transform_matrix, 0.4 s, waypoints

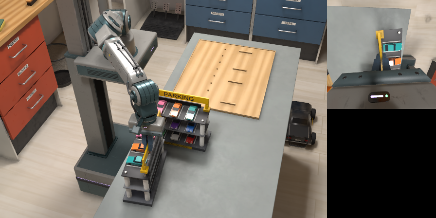R 426 -593 1052, 1 -9 -100, -99 -11 0, 5. Base. Camera 800 -1412 2041, -26 69 -67, 95 32 -4
matrix: 0.107 -0.994 0.009 0.426 -0.991 -0.107 -0.085 -0.593 0.086 0.001 -0.996 1.052; gripper: 0.005
base: 0.000 0.000 0.000

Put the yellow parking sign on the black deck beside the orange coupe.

matrix: 0.110 -0.994 0.015 0.425 -0.991 -0.111 -0.073 -0.594 0.074 -0.007 -0.997 1.035; gripper: 0.000
